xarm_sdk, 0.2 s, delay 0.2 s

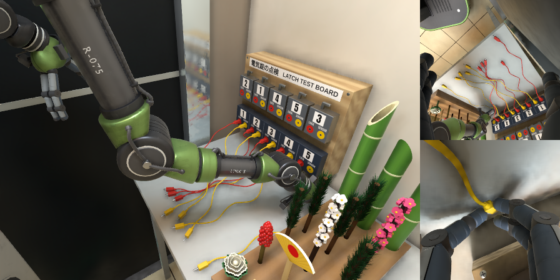R 259 -741 799, 64 -39 -66, 71 63 31, 7, tips 0 -12 145, 12 12 147, -12 11 147. L 309 -91 1113, 8 -21 -97, 96 -26 14, 126, tips 0 75 145, 12 -74 147, -12 -74 147. Base. Camera -282 -404 1370, 83 -4 -56, -5 -100 0
right.set_servo_cartesian([259.1, -741.1, 798.9, 155.0, 42.8, 114.1])
right.set_gripper_position(45)
right.move_thumb(0.0, -12.0, 145.4)
right.move_index(11.5, 12.4, 146.9)
right.move_middle(-11.5, 11.1, 146.5)
left.set_servo_cartesian([308.7, -91.1, 1113.4, 172.1, 10.6, 73.1])
left.set_gripper_position(850)
left.move_thumb(0.0, 75.2, 145.4)
left.move_index(11.5, -74.1, 146.5)
left.move_middle(-11.5, -74.1, 146.5)
base.move(0.0, 0.0, 0.0)

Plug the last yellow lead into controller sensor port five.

right.set_servo_cartesian([259.5, -740.7, 797.5, 155.0, 42.6, 114.1])
right.set_gripper_position(0)
right.move_thumb(0.0, -4.0, 142.0)
right.move_index(11.5, 4.7, 144.6)
right.move_middle(-11.5, 1.7, 144.1)
left.set_servo_cartesian([308.8, -91.4, 1113.3, 172.1, 10.5, 73.2])
base.move(0.0, 0.1, 0.0)
